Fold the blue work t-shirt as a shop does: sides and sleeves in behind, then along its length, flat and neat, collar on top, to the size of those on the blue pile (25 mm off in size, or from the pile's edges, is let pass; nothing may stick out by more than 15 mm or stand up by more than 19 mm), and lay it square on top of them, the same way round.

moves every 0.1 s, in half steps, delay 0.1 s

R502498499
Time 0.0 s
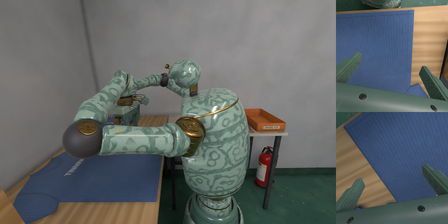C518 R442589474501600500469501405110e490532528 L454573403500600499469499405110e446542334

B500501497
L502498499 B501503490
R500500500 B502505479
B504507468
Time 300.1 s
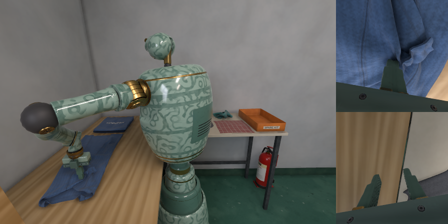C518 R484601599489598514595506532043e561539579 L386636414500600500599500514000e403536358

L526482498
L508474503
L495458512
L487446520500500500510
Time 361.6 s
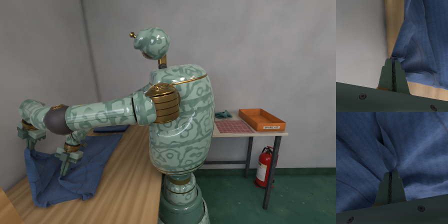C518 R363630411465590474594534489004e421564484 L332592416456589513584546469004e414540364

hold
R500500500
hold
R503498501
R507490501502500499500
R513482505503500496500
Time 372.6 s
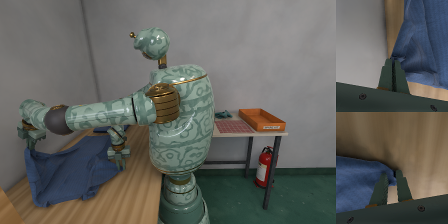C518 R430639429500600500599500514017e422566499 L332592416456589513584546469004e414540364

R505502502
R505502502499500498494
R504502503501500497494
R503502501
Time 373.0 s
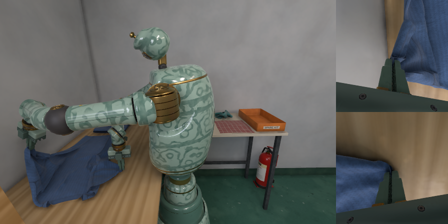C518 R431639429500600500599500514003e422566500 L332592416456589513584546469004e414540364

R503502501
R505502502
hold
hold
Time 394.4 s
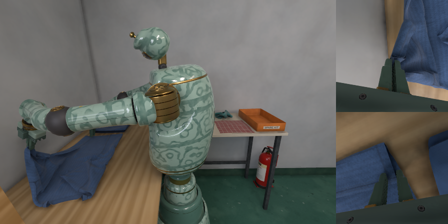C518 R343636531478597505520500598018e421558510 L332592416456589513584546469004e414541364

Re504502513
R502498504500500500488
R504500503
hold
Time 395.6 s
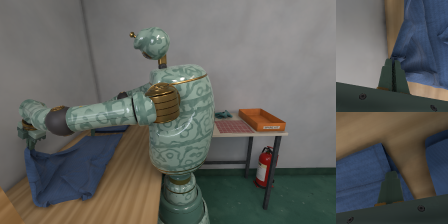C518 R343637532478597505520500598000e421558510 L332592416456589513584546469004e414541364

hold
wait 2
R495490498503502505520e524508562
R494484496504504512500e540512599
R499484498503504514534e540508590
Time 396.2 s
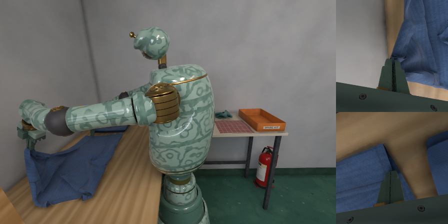C518 R342636531475597506521499598015e422558514 L332592415456589513584546469004e414541364

R501496493503504514500
R500502491502504513500
hold
hold
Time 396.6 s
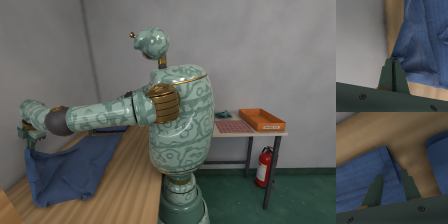C518 R342635530467594508524500597034e429560528 L332592415456589513584546469004e414541364

hold
hold
R500508500
R500516500
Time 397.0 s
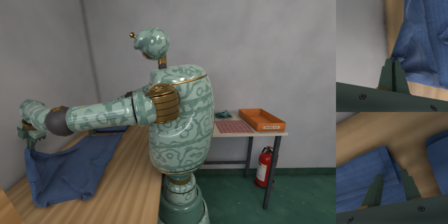C518 R342635530467594508524500597034e429560528 L332592416456589513584546469004e414541364

R502514499
hold
hold
hold
R500500500
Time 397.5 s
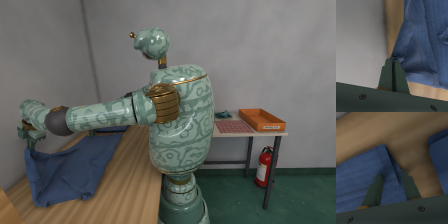C518 R342638530467594508524500597034e429561527 L332592416456589513584546469004e414541364

R500502500
hold
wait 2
R500500500
R500502500
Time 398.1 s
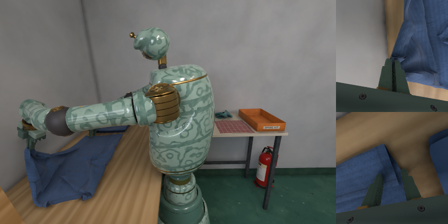C518 R342638530467594508524500597034e429562526 L332592416456589513584546469004e414541364

hold
hold
hold
R502498499
R502496499500500500493
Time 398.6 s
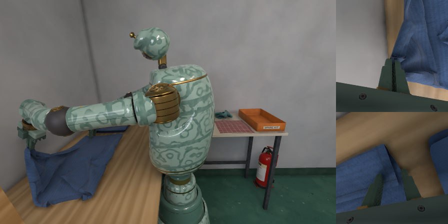C518 R342638530467594508524500597034e428562526 L332592416456589513584546469004e414541364

R501496502
R502496504500500500495
hold
R501498502500500500495
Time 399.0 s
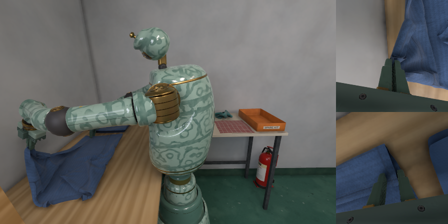C518 R342638531467594508524500597022e429561526 L332592416456589513584546469004e414541364

R501500502
R501498502500500500494
hold
R501498502500500500494
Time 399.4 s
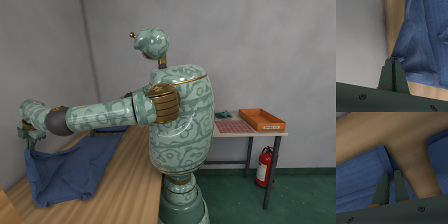C518 R342638531467594508524500597011e429561526 L332592416456589513584546469004e414541364

R502500504500500500495
hold
hold
R503500501
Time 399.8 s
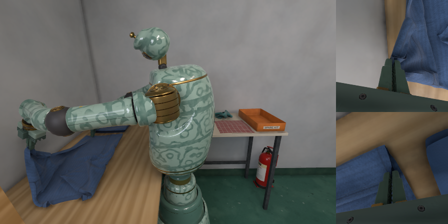C518 R342638531467594508524500597004e429561526 L332592416456589513584546469004e414541364

R504500503
R502502504
hold
hold
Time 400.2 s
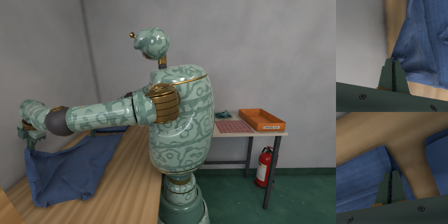C518 R342638532467594508524500597004e429561527 L332592416456589513584546469004e414541364

hold
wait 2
R501484502 L513496500499500498500
R502468504 L527494500497502495500
R502444508 L548494498496502493500
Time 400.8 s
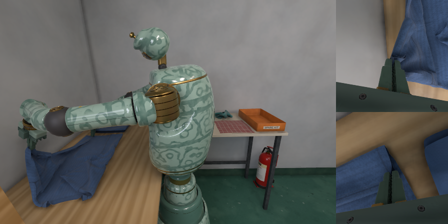C518 R342636532467594508524500597003e429561527 L334591416457589513584545469004e414541363

R502432508499500498495 L564496499496504491500
R504434509498498496500 L577498498496506487500
R506446508499498494500 L580500499495506485500
R514458511499498494500 L581510502494506483500
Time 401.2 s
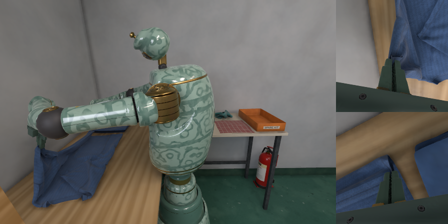C518 R343623534468595507523500597002e431556533 L347591415464593511586537465004e415539355

R523464511499498494500 L581520507494506483500
R532476511499496494500 L577528511496506482500
R536482509499496494500 L570530510497506484500
R530490507497498495500 L554526509496506487500
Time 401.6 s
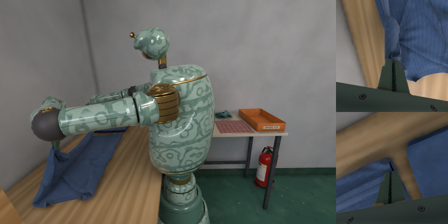C518 R348617536472596506521500598002e433552538 L363595416475596509588526460004e416538350

R522496505498498496500 L537520506497504490500
L518510505
hold
hold
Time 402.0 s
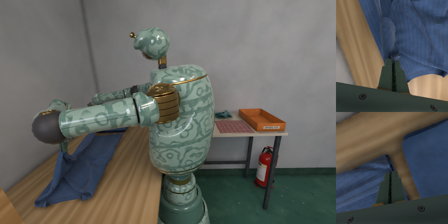C518 R351616537474597505520500598002e437552542 L369599417480598508588521457004e417540349

hold
hold
hold
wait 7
R509506500499500498500
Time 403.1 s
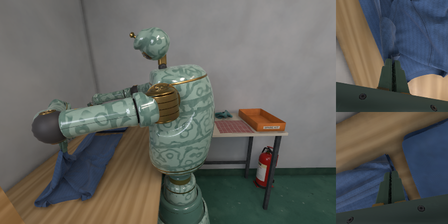C518 R351616537474597505520500598002e437552542 L369599417481598508588521458004e417540350

R516514501
R528526502500496496500
R533536504499494494500e515504513
R535542503498494492500
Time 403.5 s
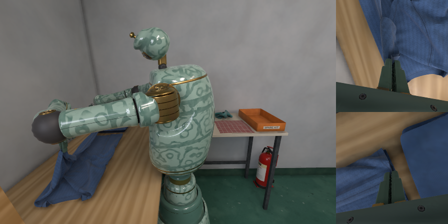C518 R355620537477597505518500598002e438553543 L369599418481598508588521458004e417540350

R532544502498496492500
R530548501499496494500
R527546500500496496500
R521538501498496496500
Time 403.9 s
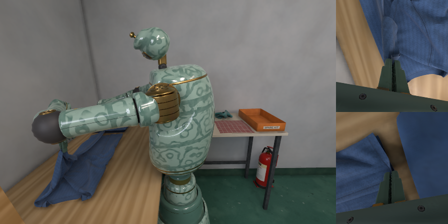C518 R362630537481598503515500599002e441555545 L369599417481598508588521458004e417540350

R513526500
R506512499500498500500
hold
hold
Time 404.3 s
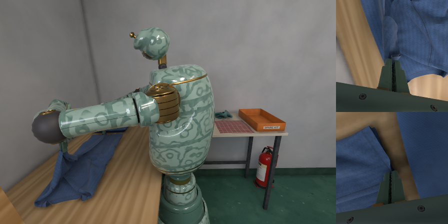C518 R364635537482598502513500599002e442558545 L369599418481598508588521458004e417540350

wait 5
R497504499
R496508500500500500510
hold
R498502501500500500510
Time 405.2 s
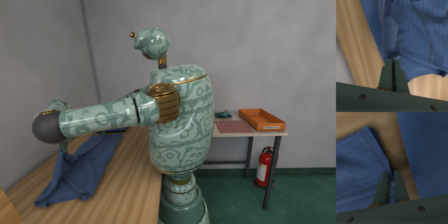C518 R363636537483598502513500599012e441558544 L369599417481598508588521458004e417540350

R499498503
R502492504500500500504
R502468504
R502448499
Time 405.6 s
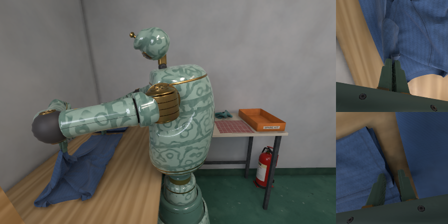C518 R363635538483598502513500599024e441558544 L369599417481598508588521458004e417540350

R503454492497504499500
R505474484497510499503
R508484471495516498500
R512480461492522497503
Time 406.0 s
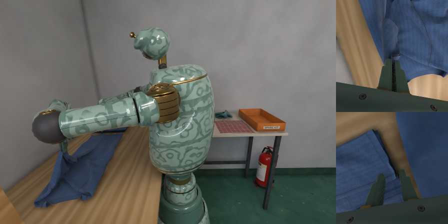C518 R364627536483599502518501598027e442555546 L369599417481598508588521458004e417540350

R513472449490530498500
R515468441487536497503
R516470437486538498500
R516474437486538498500
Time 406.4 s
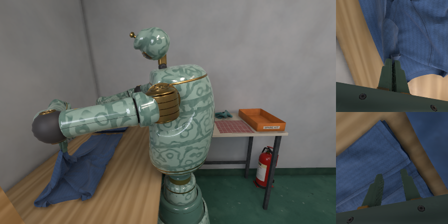C518 R366622525484599498540508591033e443553548 L369599417481598508588521458004e417540350

R513478436487536497500
R513482436487536495504
R513490436484536495500e488492493
R514494437483536493500
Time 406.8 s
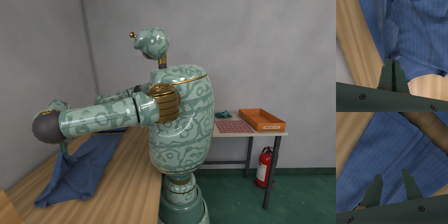C518 R369618512485599493562515577037e442552547 L369599417481598508588521458004e417540350

R510494439485536492500
R511496437485536492504
R511496437483536493500
R511496437482536491500
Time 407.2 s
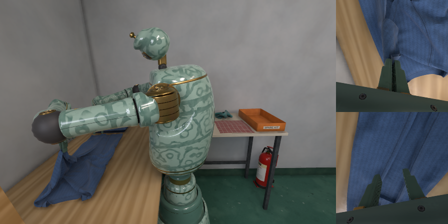C518 R371617498487598485581519556041e439551545 L369599417481598508588521458004e417540350

R509498437482534491500
R509498437484534490504
R509498437484534490500
R509496437483534493500
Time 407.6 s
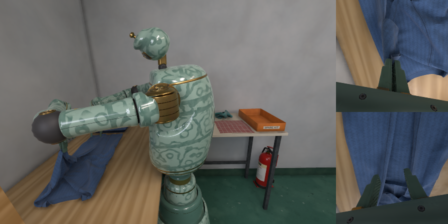C518 R373617485489597476593518531045e437552542 L369599417481598508588521458004e417540350

R507498438483536493500
R507498438482536491503
R507500437482534491500
R506498439485534492500
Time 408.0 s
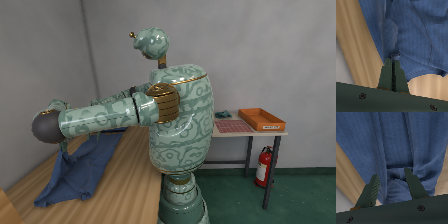C518 R374616472488594468599514504048e434554539 L369599417481598508588521458004e417540350

R505498446486530494500
R505498455488526493500
R504498467491518495500
R503498479495512498503
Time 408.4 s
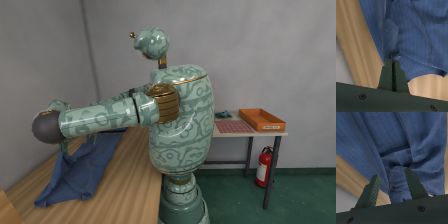C518 R375616462485591462598508482048e432556536 L369599417481598508588521458004e417540350

R502500490497506499500
hold
hold
hold
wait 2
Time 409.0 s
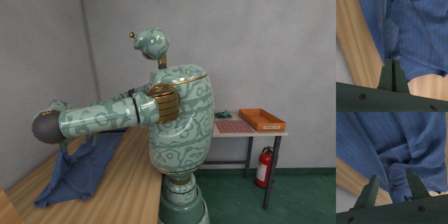C518 R375616460484591461597507478051e432557535 L369599417481598508588521458004e417540350

R503498496498504501500
R504498496496508502500
R509498491493516504500
R510496488492522506500
R510496484492528506500
